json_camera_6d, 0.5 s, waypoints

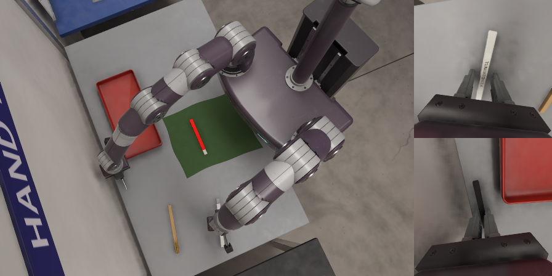R -342 128 1458, -9 26 96, 89 -41 19, 12. L 50 316 1411, 1 21 98, -99 10 -1, 38. Base. Camera 1462, -1 -22 -98
{"right": {"position": [-0.342, 0.128, 1.458], "rotation": [-0.441, -0.876, 0.196, 0.893, -0.407, 0.194], "gripper": 0.012}, "left": {"position": [0.050, 0.316, 1.411], "rotation": [0.099, 0.972, -0.214, -0.995, 0.100, -0.007], "gripper": 0.038}, "base": [0.000, 0.000, 0.000]}

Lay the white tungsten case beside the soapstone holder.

{"right": {"position": [-0.341, 0.128, 1.458], "rotation": [-0.441, -0.876, 0.195, 0.893, -0.406, 0.195], "gripper": 0.000}, "left": {"position": [0.050, 0.317, 1.412], "rotation": [0.098, 0.972, -0.214, -0.995, 0.099, -0.007], "gripper": 0.000}, "base": [0.000, 0.000, 0.000]}
